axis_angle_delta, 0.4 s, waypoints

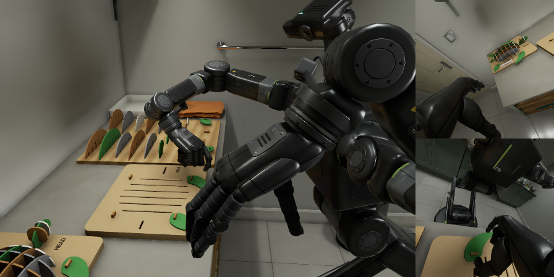R 404 -167 870, -7 -1 -100, -79 61 5, 41, tips 15 8 117, 15 85 118, 6 43 74, -10 40 66, -22 39 60. L 378 472 1109, 0 0 -100, -100 0 0, 96, tips 15 12 123, 21 -106 124, 4 -106 125, -13 -107 122, -28 -104 102. Base. Camera 454 799 1362, -9 -92 -38, -100 10 -1

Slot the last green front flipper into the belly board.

right position: -3.0 -10.9 0.0; rotation: 0.01 -0.04 -1.00 26.6; gripper: 4.1; thumb: 0.0 -0.1 0.0; index: 0.0 0.0 0.0; middle: 0.0 0.0 -0.1; ring: 0.0 0.0 0.0; little: 0.1 0.1 0.0
left position: -0.1 -0.1 0.0; rotation: 0.99 -0.14 0.03 0.1
base: 0.0 0.0 0.0
